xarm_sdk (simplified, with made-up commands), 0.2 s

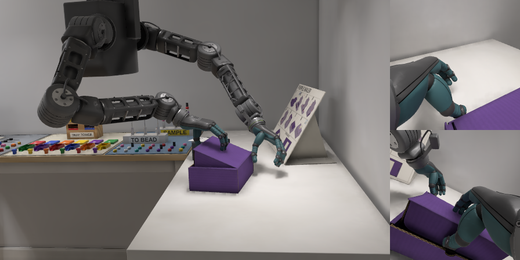R 441 -205 106, 33 7 -94, 94 -10 32, 63, tips 15 6 124, 21 82 125, 4 86 125, -12 85 122. L 608 -151 57, -13 -59 -79, -98 22 0, 58, tips 15 -10 124, 22 -84 125, 4 -84 126, -13 -84 121. Base. Camera 738 -1619 422, -24 96 -17, 97 24 -5
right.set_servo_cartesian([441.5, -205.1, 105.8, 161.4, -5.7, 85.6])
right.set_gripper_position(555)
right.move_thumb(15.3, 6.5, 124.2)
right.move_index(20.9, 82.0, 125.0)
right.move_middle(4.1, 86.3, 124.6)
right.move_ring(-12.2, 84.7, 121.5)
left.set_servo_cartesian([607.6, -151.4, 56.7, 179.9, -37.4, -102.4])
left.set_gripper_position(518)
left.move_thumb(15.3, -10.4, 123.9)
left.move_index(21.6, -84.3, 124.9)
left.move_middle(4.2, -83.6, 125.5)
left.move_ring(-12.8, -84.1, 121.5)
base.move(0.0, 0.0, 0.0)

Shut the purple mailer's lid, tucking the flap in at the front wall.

right.set_servo_cartesian([441.4, -205.1, 99.7, 161.8, -5.9, 85.1])
right.set_gripper_position(426)
right.move_thumb(15.5, 15.2, 124.0)
right.move_index(20.7, 81.2, 125.1)
right.move_middle(3.9, 84.5, 125.4)
right.move_ring(-12.3, 84.6, 121.6)
left.set_servo_cartesian([607.1, -151.3, 56.7, 180.0, -37.4, -102.4])
left.set_gripper_position(548)
left.move_thumb(15.3, -6.7, 123.8)
left.move_index(21.5, -84.4, 124.9)
left.move_ring(-12.8, -84.3, 121.5)
base.move(0.2, 0.0, 0.0)
